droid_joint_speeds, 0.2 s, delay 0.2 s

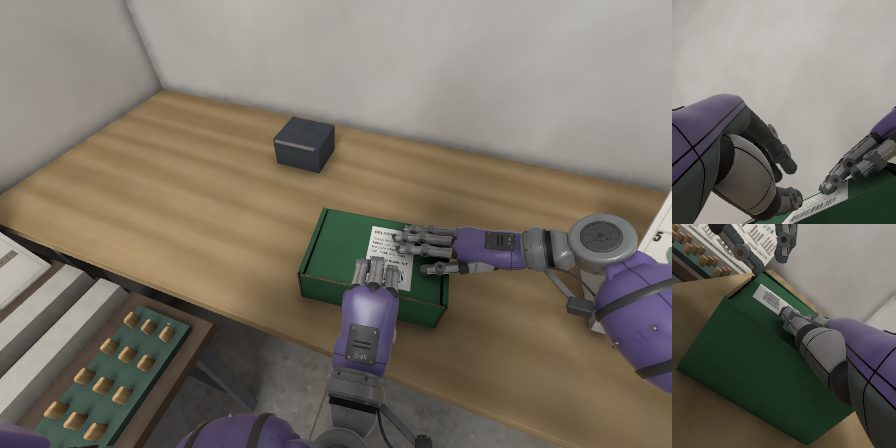R joints 59 38 -37 87 98 -64 -72, 498 -95 31, 9 34 -93, 6 94 35, 30, tips 56 104 74, 27 143 97, 5 154 102, -19 144 99. L joints 29 23 -68 120 93 72 -92, 406 5 114, 88 -3 -47, -47 -8 -88, 14, tips 15 -32 125, 21 -61 126, 4 -62 125, -12 -62 122. Torso joints 409. Base. Camera 167 19 506, 63 16 -76, 24 -97 0

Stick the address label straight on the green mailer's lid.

[-0.09, 0.06, 0.00, 0.22, -0.05, 0.07, 0.13, 0.80, 0.000, 0.000, 0.000, 0.003, 0.007, -0.007, 0.000, 0.000, 0.000, 0.000, 0.009, -0.012, -0.12, 0.70, 0.19, 0.49, 0.16, 0.01, 0.21, 0.41, 0.000, 0.047, 0.000, 0.000, -0.047, 0.000, 0.000, -0.044, 0.001, 0.000, -0.036, 0.000, -0.003, 0.000, 0.000, 0.00]
